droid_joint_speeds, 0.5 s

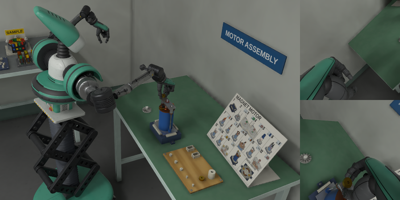R joints 60 113 -45 118 106 -57 2, 402 -427 234, -1 0 -100, 98 18 -1, 23, tips 15 26 125, 24 64 126, 6 63 126, -10 40 66, -21 39 59. L joints 84 58 -35 123 -94 101 -146, 411 183 338, -1 0 -100, -91 42 1, 8, tips 15 -31 124, 15 -63 126, 7 -44 74, -10 -40 66, -22 -39 59. Torso joints 260. Base. Camera -631 -1512 1161, 55 64 -54, 77 -64 3

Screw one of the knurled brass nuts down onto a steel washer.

[-0.70, -0.15, 0.79, 0.28, -0.98, -0.85, 2.42, 0.97, 0.002, 0.037, -0.010, -0.003, -0.015, -0.006, -0.002, -0.017, -0.007, 0.000, 0.000, -0.006, 0.001, 0.000, -0.004, 0.01, -0.01, 0.00, 0.00, 0.00, 0.01, 0.01, 0.92, 0.000, 0.000, 0.000, 0.000, 0.000, 0.000, 0.000, 0.000, 0.000, 0.000, 0.000, 0.000, 0.000, 0.000, 0.000, 0.000, 0.000, 0.000, 0.000]
